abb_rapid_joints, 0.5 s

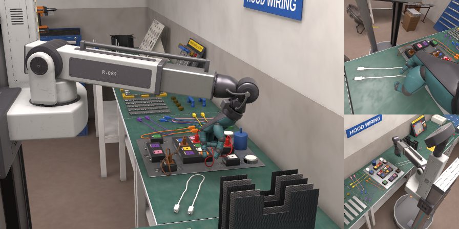R joints 17 83 137 0 -114 -138, 526 -181 122, -14 -38 -92, -62 75 -22, 12, tips 15 26 122, 15 69 123, 6 37 87, -8 31 78, -18 32 70. Torso joints 698. Base. Camera 225 -1384 678, 14 93 -33, 99 -15 0
MoveAbsJ [17.2,83.1,137.0,0.1,-113.6,-137.9], vmax, fine, tool0;
g_MoveTo 12.1;
Set_thumb [14.7,25.6,121.9];
Set_index [14.9,68.6,122.8];
Set_middle [6.0,36.8,87.1];
Set_ring [-8.3,31.1,78.1];
Set_little [-17.9,31.9,70.0];
Set_torso [698.2];
Set_base [0.0,0.0,0.0];

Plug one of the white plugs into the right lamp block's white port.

MoveAbsJ [16.3,75.3,144.8,-27.3,-113.5,-162.5], vmax, fine, tool0;
g_MoveTo 12.2;
Set_thumb [14.6,25.8,121.9];
Set_index [14.7,69.0,122.8];
Set_middle [6.1,36.8,87.4];
Set_ring [-8.4,31.4,77.1];
Set_little [-17.7,32.0,70.3];
Set_base [0.1,0.1,0.0];
